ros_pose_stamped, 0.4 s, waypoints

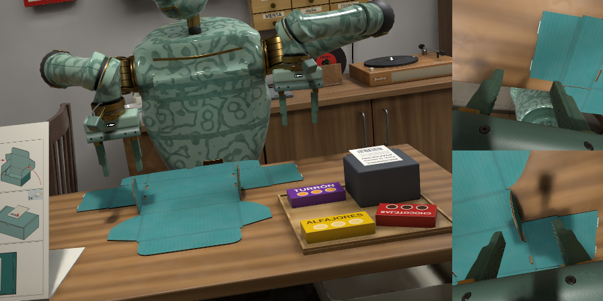R 633 -177 944, -10 1 -99, 2 -100 -2, 60. L 488 230 963, 4 -5 -100, -2 -100 5, 60. Base. Camera 1850 63 1300, -96 -1 -28, 3 99 -13
right_pose: {position: {x: 0.6335, y: -0.1767, z: 0.9443}, orientation: {x: -0.999, y: -0.012, z: 0.052, w: 0.007}}
right_gripper: {position: 0.0603}
left_pose: {position: {x: 0.4881, y: 0.2301, z: 0.9628}, orientation: {x: 0.999, y: -0.008, z: 0.019, w: 0.025}}
left_gripper: {position: 0.0599}
base: {forward: 0.0000, left: 0.0000, turn_left: 0.000}

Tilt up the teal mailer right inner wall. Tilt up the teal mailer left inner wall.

right_pose: {position: {x: 0.5580, y: -0.2559, z: 0.9355}, orientation: {x: -0.999, y: -0.012, z: 0.017, w: 0.036}}
left_pose: {position: {x: 0.5200, y: 0.1967, z: 0.8843}, orientation: {x: 0.999, y: 0.011, z: 0.003, w: 0.038}}
base: {forward: -0.0001, left: 0.0001, turn_left: 0.000}
